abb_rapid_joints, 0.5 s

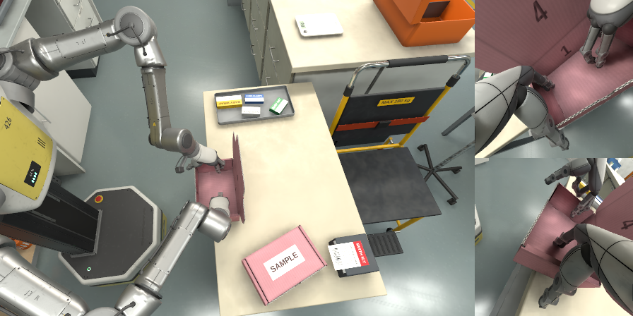R joints 63 52 -74 98 91 -49 -31, 635 -153 783, 1 -10 -99, 13 99 -10, 104, tips 9 -10 133, 26 113 135, 8 117 133, -11 43 70. L joints 99 33 -119 110 58 -54 111, 599 35 812, -23 8 -97, -97 0 23, 104, tips 9 10 133, 26 -111 135, 10 -112 135, -11 -44 71. Torso joints 673. Base. Camera 671 -431 1728, 6 48 -88, 99 -12 0
T_ROB_R: MoveAbsJ [62.8,52.0,-74.3,97.8,91.3,-49.0,-30.9], vmax, fine, tool0;
T_ROB_R: g_MoveTo 103.7;
T_ROB_R: Set_thumb [8.8,-10.0,132.8];
T_ROB_R: Set_index [26.0,112.7,134.7];
T_ROB_R: Set_middle [8.2,116.6,133.4];
T_ROB_R: Set_ring [-10.9,43.4,70.0];
T_ROB_L: MoveAbsJ [99.0,32.8,-119.5,110.2,58.5,-54.0,111.1], vmax, fine, tool0;
T_ROB_L: g_MoveTo 103.7;
T_ROB_L: Set_thumb [8.8,9.8,132.8];
T_ROB_L: Set_index [25.6,-110.9,135.4];
T_ROB_L: Set_middle [10.4,-112.4,135.2];
T_ROB_L: Set_ring [-10.6,-44.0,71.3];
Set_torso [673.2];
Set_base [0.0,0.0,0.0];

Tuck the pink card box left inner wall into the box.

T_ROB_R: MoveAbsJ [62.4,51.3,-75.5,96.2,91.0,-50.0,-30.2], vmax, fine, tool0;
T_ROB_R: g_MoveTo 103.1;
T_ROB_R: Set_thumb [8.6,-9.9,132.7];
T_ROB_R: Set_index [25.7,112.1,134.3];
T_ROB_R: Set_middle [6.9,123.9,134.7];
T_ROB_R: Set_ring [-10.6,38.1,69.4];
T_ROB_L: MoveAbsJ [99.8,31.2,-120.8,111.2,57.1,-59.7,115.1], vmax, fine, tool0;
T_ROB_L: Set_thumb [9.1,10.4,133.2];
T_ROB_L: Set_index [25.5,-113.3,134.4];
T_ROB_L: Set_middle [2.8,-111.8,135.1];
T_ROB_L: Set_ring [-10.7,-43.7,71.2];
Set_torso [672.1];
Set_base [0.0,-0.1,0.0];
